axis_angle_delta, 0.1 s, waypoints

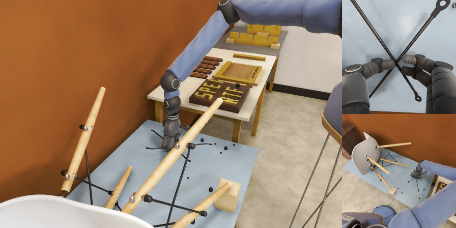R 615 -534 46, 0 0 -100, 47 88 0, 14, tips 0 -21 159, 15 15 159, -15 16 160. Base. Camera 681 533 889, -5 -86 -51, -100 6 0

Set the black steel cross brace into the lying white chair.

position: 0.6 0.6 6.9; rotation: 0.75 -0.55 -0.37 0.2; gripper: 0.0; thumb: 0.0 0.9 -0.5; index: 0.0 -0.6 -0.3; middle: 0.0 -0.7 -0.3
base: 0.0 0.0 0.0
